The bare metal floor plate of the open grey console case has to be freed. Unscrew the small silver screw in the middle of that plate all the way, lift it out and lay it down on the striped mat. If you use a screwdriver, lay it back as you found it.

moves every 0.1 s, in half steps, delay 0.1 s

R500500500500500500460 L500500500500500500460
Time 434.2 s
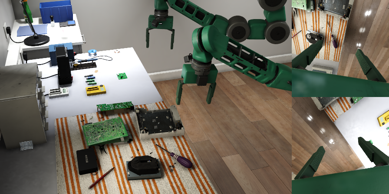C531 R518656622495600494401496511104e606631615 L544660506489599508598509516104e638635498

R497502510504502501460 L495500487494502502460
R493508522513508500460 L486502467487502506460
R484512539524512502500 L475500441479504512500
R475514555535518503460 L467498416470506517500
R463508572545522508460 L459490392459510522460
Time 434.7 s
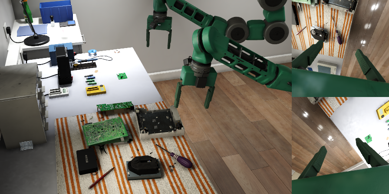C531 R516657628495600505402494517085e605633615 L541660498484599498598516513097e638636498

R450500583554526515460e478518491 L449478369448512526460e505510496
R436486585559524524460 L444462356440514529460
R424472581562522532463 L444446356436516528500
R411456568560518541500 L446430360432518530500
R403442550557512548500 L448416372433518527500
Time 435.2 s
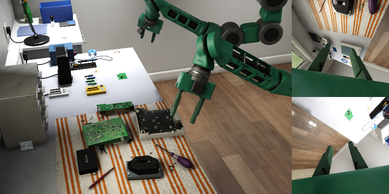C531 R501655648484584552410465527040e599638613 L528651464460581457592538488053e639639496

R396430529552502554500 L455404387433518525500
R388424507547494558500 L458394402432520523500
R385418480540486560500 L463390422431520521500
R383416454535478560500 L466386438431520521500
R382416426529470560500 L469382453431522520500
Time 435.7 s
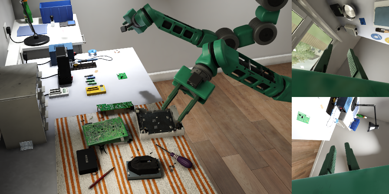C531 R474636650452542577438421504026e593643609 L517626439438537431578537450044e640644494

R385422404522462558500e492506488 L476382472430524518500e508528493
R391430379515452556500 L480388492431524515500
R398440355511446551500 L482394510431524513500
R406450331505438545500 L486398526430524511500
R419466314500432536500 L488412540431526509500
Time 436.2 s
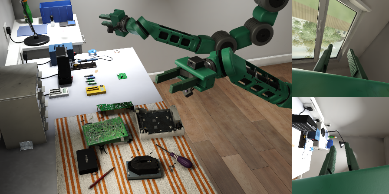C531 R446618622417499556485404477026e589644604 L512598435423487438562506422044e643649493

R438484301495428527500 L495426553432526506500
R454500285491424518500e496506489 L497438566432528506500e534460501
R474514295491428510500 L500456568438526504500
R492524317490436501500 L504470566444524502500
R502538339492442494500e504488492 L504488562451520500500e522468503
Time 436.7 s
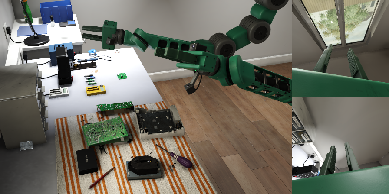C531 R434617572401485500515402484026e586645598 L511581449414457473545462419044e649642493

R510532368493452492500e497490492 L504496556461518498500e510496499
R511528395495462491500e495494491 L502504544470514498500e504508499
R513524415496470493500e498494494 L505502534477512500500e504506499
R516530425497472491500e501494491 L506508530478510499500e502508499
R520528430499470490500 L506506530478510499500
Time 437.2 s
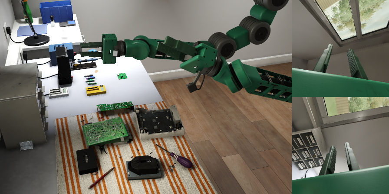C531 R437625544405490470512401494026e585643595 L512581461411454497534439429044e653639493

R518524430498466488500e494344500 L504506530478510499500e499508498
R531538418499458484500e496380501 L505508532476510498500e499518498
R555580388501448472500e503426497 L506522536475512496500e499522496
R568572371501444466500e501436491 L515514537473512496500e499516498
R565588374503448461500e498460488 L510520537472514497500e499516498
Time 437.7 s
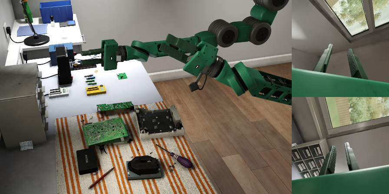C531 R440628531411492454509400499026e584627593 L514584470411457515526424440044e653642493

R562592386503454461500e493482486 L512526540469514496500e499518496
R578594387504456456500e494498481 L521546554458520493500e504510499
R604614378507450447500 L532572567446526489500
R631636381513448434500 L542594568438530485500
R640638403521452432500 L550606559437532483500
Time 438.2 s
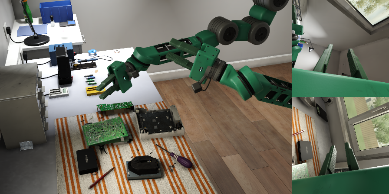C531 R462653500442526422472405490026e584623589 L519596483413474543513406469044e654645492

R646636433529460429500 L556616546437532482500
R651632459535466429500 L563622536437534482500
R646622488541472433500e494502483 L568622519442532480500e511492501
R634606509545478440500 L568616508447530480500
R617586526546484448500 L567606498451526481500
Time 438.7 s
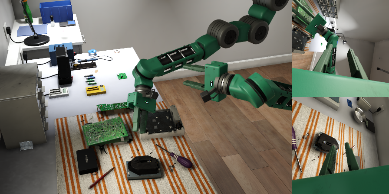C531 R498686489494567426433443453026e582624582 L534625492428517567495402519044e657646493

R600572533545488457500 L563596491457524481500e502512499
R585556539541492465500 L558580484464520483500
R571544539537494473500 L553570482470518485500
R555530536531494479500 L545552483475516488500
R541524533526496485500 L535542486480512490500
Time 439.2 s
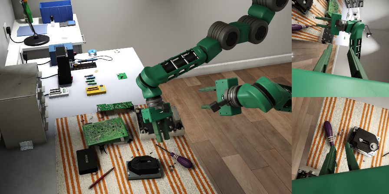C531 R520701498524586455426486435026e582624577 L549646489444548568489415551044e660647493

R527514523520498489500 L523530488485508493500
R518508515512498492500 L516520492490506495500
R509504508
R503500501502500499500 L502502499
R500500500
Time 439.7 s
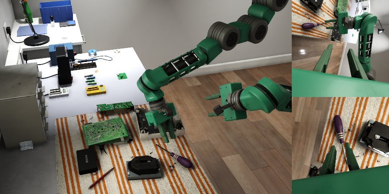C531 R525704502531589466426500432026e582623575 L553652487451557566488421560044e660646494

hold
hold
L500500500
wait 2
R502522493
R504542488500502500500
R507552485
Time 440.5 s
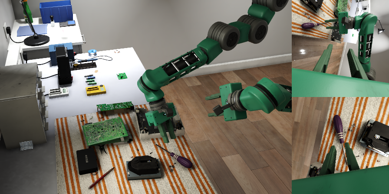C531 R525705502530589466426500433026e581624574 L553652487451557566488421560044e660646494

R507546483500502500500
R507540485
R507534489
R508528491
R508524491
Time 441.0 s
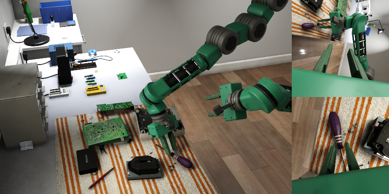C531 R527717498530589466425500434026e580626571 L553652487451557566488421560044e660646494

R504514492
hold
R500500500
R500498500500500500474
Re517548513
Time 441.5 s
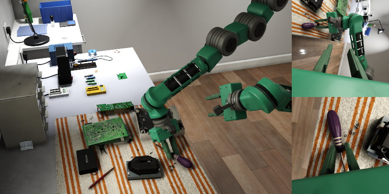C531 R528720497530589466425500434026e580627570 L553652487451557566488421560044e660646494

hold
hold
hold
hold
hold
hold
